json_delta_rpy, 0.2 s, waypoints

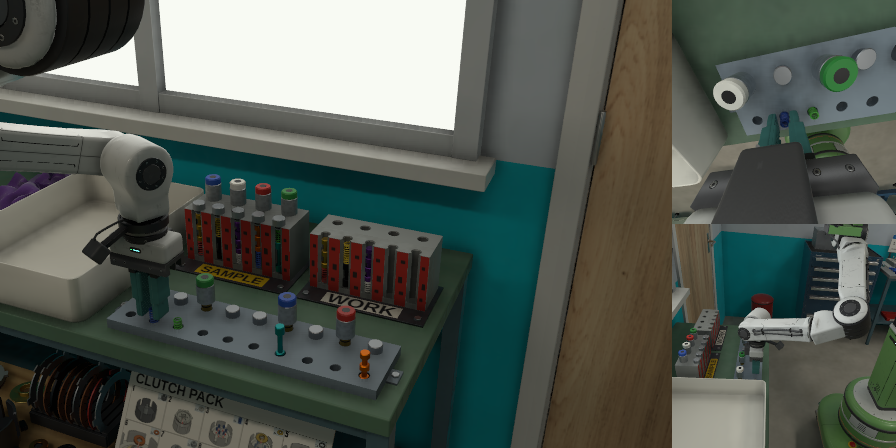R 642 170 840, 0 0 -100, -1 -100 0, 17. Base. Camera -131 -412 1434, 84 32 -44, 36 -93 2

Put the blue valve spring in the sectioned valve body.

{"arm": {"position": {"x": 0.0, "y": 0.1, "z": 0.0}, "rotation": {"roll": 0.1, "pitch": -0.1, "yaw": 0.0}, "grip": 0.10}, "base": {"forward": 0.2, "left": -0.2, "turn_left": 0.0}}
